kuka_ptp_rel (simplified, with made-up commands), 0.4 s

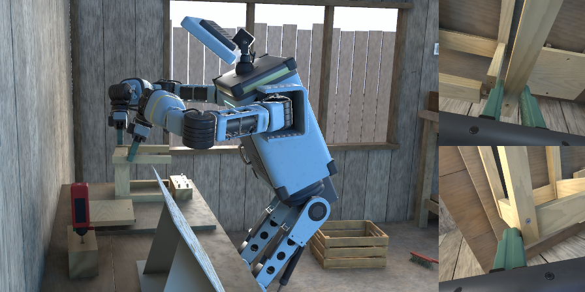R joints 114 33 -84 88 -82 78 58, 562 -103 971, 3 33 -94, 6 94 33, 0. L joints 110 35 -78 110 69 -93 -111, 533 132 982, 36 -2 -93, 7 100 1, 23. Torso joints 416. Base. Camera 614 1930 1405, -21 -96 -21, -98 21 2

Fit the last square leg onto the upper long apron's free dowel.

R: GRIP(0.3)
L: PTP_REL {A1 -0.76, A2 -1.14, A3 0.22, A4 -1.47, A5 0.83, A6 0.96, A7 -1.05}
L: GRIP(11.8)
